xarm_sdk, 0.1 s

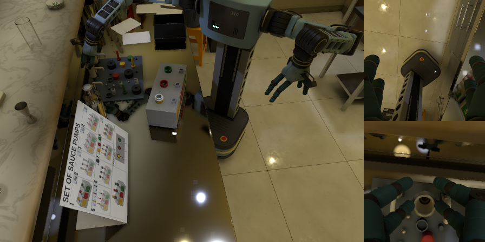R 540 -578 143, 32 -32 -89, -71 -70 0, 25, tips 19 -22 130, 19 19 129, -19 21 129, -19 -22 130. L 422 379 338, 0 0 -100, 73 -69 0, 112, tips 19 66 131, 19 -66 131, -19 -66 131, -19 66 131. Base. Camera 1162 379 1000, -52 -31 -80, -51 86 0
right.set_servo_cartesian([540.3, -577.8, 143.3, -179.8, -26.8, -45.6])
right.set_gripper_position(190)
right.move_thumb(18.6, -22.0, 129.7)
right.move_index(18.6, 19.2, 129.1)
right.move_middle(-18.6, 21.5, 129.5)
right.move_ring(-18.6, -21.6, 129.7)
left.set_servo_cartesian([422.3, 378.8, 337.6, -179.8, 0.2, 46.5])
left.set_gripper_position(850)
left.move_thumb(18.6, 66.1, 131.0)
left.move_index(18.6, -66.1, 131.1)
left.move_middle(-18.6, -66.1, 131.1)
left.move_ring(-18.6, 66.1, 131.0)
base.move(0.0, 0.0, 0.0)

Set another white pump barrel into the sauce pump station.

right.set_servo_cartesian([540.4, -577.7, 143.4, -179.8, -26.8, -45.6])
right.set_gripper_position(196)
right.move_thumb(18.6, -22.8, 131.2)
right.move_index(18.6, 19.2, 130.1)
right.move_middle(-18.6, 19.5, 130.5)
right.move_ring(-18.6, -19.6, 130.7)
base.move(0.0, -0.2, 0.0)
